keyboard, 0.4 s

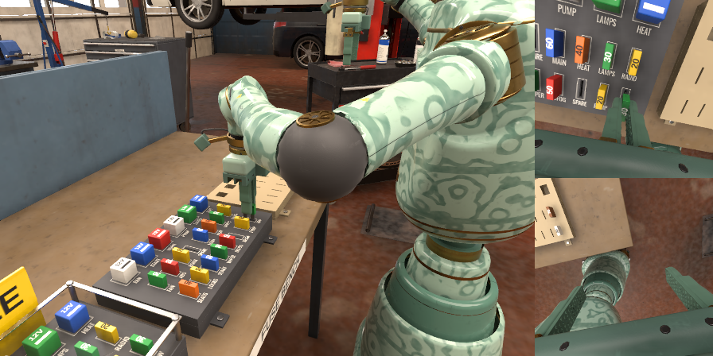R 239 127 1065, 0 100 0, 36 0 93, 110. L -41 354 612, 0 100 0, 36 0 93, 8. Base. Camera 427, 0 43 90, 100 1 0

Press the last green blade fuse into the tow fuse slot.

L> f18 x8
